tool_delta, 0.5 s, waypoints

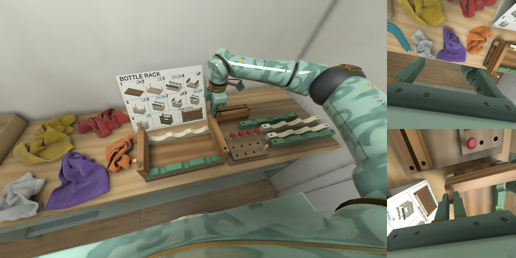R 88 413 415, -1 100 0, 20 0 -98, 10. L -527 175 228, 0 100 0, 98 0 20, 110. Base. Camera 595, 0 80 61, 100 0 0

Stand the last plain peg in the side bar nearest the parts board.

R499500492500500500516 L500500500500500500500 B500500500
